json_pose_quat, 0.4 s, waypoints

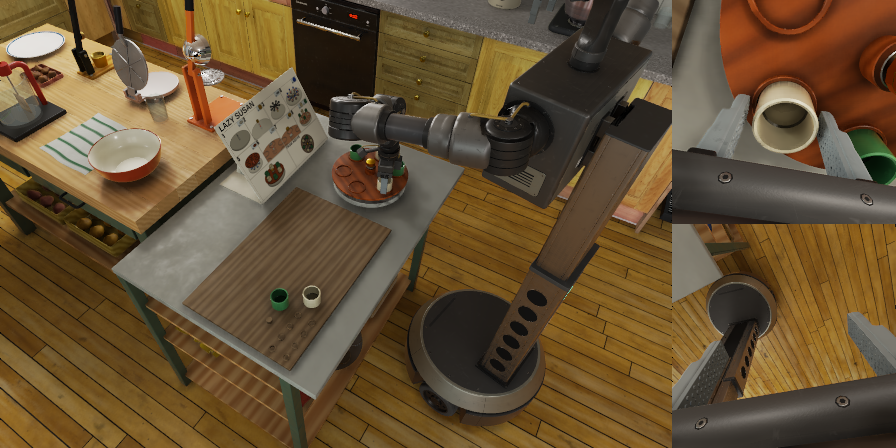R 323 -417 500, 0 0 -100, 0 -100 0, 110. L 456 129 73, 0 0 -100, 52 -86 0, 61. Base. Camera -201 1068 1138, 46 -49 -75, -73 -68 0
{"right": {"position": [0.323, -0.417, 0.500], "rotation": [0.000, -1.000, 0.000, 0.000], "gripper": 0.110}, "left": {"position": [0.456, 0.129, 0.073], "rotation": [0.001, 0.963, 0.268, -0.001], "gripper": 0.061}, "base": [0.000, 0.000, 0.000]}

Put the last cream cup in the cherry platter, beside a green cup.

{"left": {"position": [0.450, 0.149, 0.125], "rotation": [0.001, 0.962, 0.272, 0.000], "gripper": 0.063}}
